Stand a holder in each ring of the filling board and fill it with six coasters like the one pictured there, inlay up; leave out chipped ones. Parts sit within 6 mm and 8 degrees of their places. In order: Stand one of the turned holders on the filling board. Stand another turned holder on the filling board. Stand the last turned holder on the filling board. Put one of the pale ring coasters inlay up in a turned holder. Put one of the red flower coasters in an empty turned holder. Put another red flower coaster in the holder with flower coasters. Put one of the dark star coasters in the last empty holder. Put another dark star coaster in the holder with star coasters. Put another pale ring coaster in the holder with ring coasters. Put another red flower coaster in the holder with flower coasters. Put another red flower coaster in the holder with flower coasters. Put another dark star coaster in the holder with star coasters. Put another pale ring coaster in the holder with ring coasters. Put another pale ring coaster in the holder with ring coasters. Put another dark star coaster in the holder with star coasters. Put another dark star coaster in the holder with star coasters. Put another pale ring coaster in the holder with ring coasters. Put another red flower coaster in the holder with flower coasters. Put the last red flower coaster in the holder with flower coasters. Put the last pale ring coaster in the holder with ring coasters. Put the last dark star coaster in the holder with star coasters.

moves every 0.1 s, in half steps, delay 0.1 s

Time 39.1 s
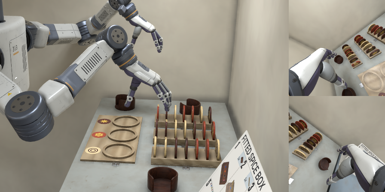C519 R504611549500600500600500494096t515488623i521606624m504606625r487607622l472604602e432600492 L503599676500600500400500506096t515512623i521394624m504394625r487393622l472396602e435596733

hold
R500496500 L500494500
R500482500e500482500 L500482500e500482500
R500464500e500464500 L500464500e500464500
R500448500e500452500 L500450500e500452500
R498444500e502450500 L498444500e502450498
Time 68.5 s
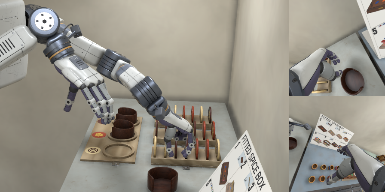C519 R469593485500600500590500456096t515488623i521606624m504606625r487607622l472604602e381581460 L529650542499600501402499480026t515474625i524433626m507433625r490460566l478461559e475600615

L500540502e494512501
L500518500e500502502
hold
hold
hold
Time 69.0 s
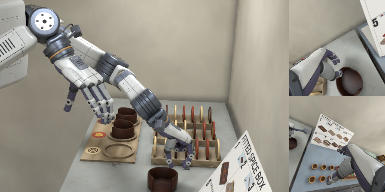C519 R469593485500600500590500456096t515488623i521606624m504606625r487607622l472604602e381581460 L529657542500600500402500480026t515474625i524433626m507433625r490460566l478461559e473604615

L500512500500502500500
L498524500
L498536500500502500500
L500540498
L500536500
L500528500
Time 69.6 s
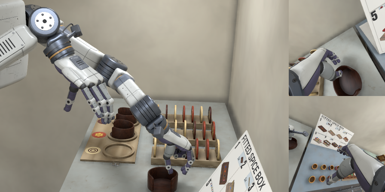C519 R469593485500600500590500456096t515488623i521606624m504606625r487607622l472604602e381581460 L529665542500600500402500481026t515474625i524433626m507433625r490460566l478461559e471607614

hold
L500504500
hold
L500500500
hold
Lt500494500i500506500m500505500
hold
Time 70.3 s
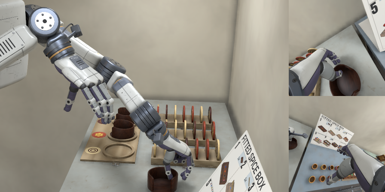C519 R469593485500600500590500456096t515488623i521606624m504606625r487607622l472604602e381581460 L529667542500600500402500481026t515474625i524433626m507433625r490460566l478461559e471608613

Lt500494500i500506500m500505500
Lt500495500i500506500m500505500
Lt500495500i500506500m500505500
Lt500495500i500506500m500505500
Lt500495500i500506500m500505500
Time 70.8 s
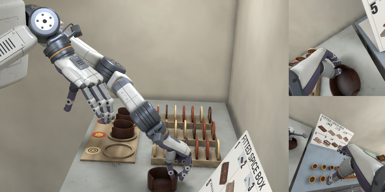C519 R469593485500600500590500456096t515488623i521606624m504606625r487607622l472604602e381581460 L529667542500600500402500481007t515465625i524443626m507441625r490460566l478461559e471608613

Lt500495500i500506500m500505500
Lt500499499i500502499m500505500
Lt500497499i499504499m500501500
Lt501491497i498506497m499502498r500500499l501500499
Lt502484495i498506498m499504497r500500497l501500497
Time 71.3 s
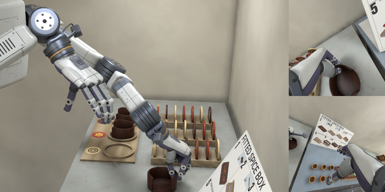C519 R469593485500600500590500456096t515488623i521606624m504606625r487607622l472604602e381581460 L529667542500600500402500481001t514464625i524449626m507447625r490460566l478461559e471607613

Lt503481493i498506497m499505497
Lr500500497l501500497
L500494500t504483494r500500497l501500498
L500484500r500500497l500500498
L497466503500504500500r500500497l500500498
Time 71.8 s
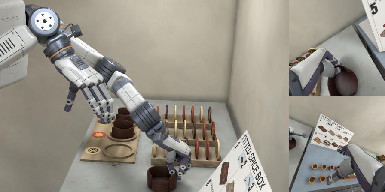C519 R469593485500600500590500456096t515488623i521606624m504606625r487607622l472604602e381581460 L529667542500600500402500481000t513462625i523450626m506447625r490460561l479461555e471607614

L492448508500510500500
L479446522500522500500r500499497l500499498e522490565
L458462539498540500500e523498601
L442484556498556499500e517506630
L431496564498566499500i499505498r499499499l500499499e508506640
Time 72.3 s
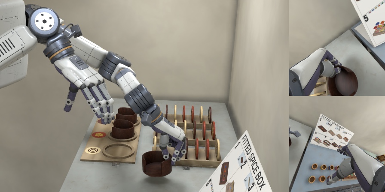C519 R469593485500600500590500456096t515488623i521606624m504606625r487607622l472604602e381581460 L521656549501600499400501508000t513462625i523450626m506447624r491460558l479460553e476606633

L428498567498570500500e499496638
L426500568498570500500e492486634
L425500566498570499500r500499499l500499499
L427500565498570499500
L429500565498570499500
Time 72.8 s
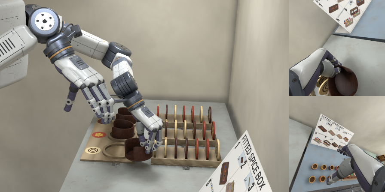C519 R469593485500600500590500456096t515488623i521606624m504606625r487607622l472604602e381581460 L505655564502600497420503559000t513462625i524450626m506447625r490458557l478458551e475604661

L429500565498572499500r500498499
L429500565498570499500
L433502562498566499500
L444504551498554499500
L463508534498538500500e489468531
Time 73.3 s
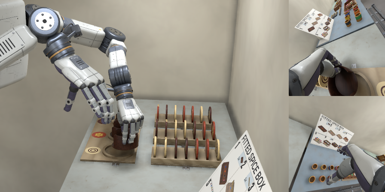C519 R469593485500600500590500456096t515488623i521606624m504606625r487607622l472604602e381581460 L487656581502600495467505594000t513462625i524450626m506447625r490457556l478458551e468594685

L481508517498522500500
hold
L499502502
hold
hold
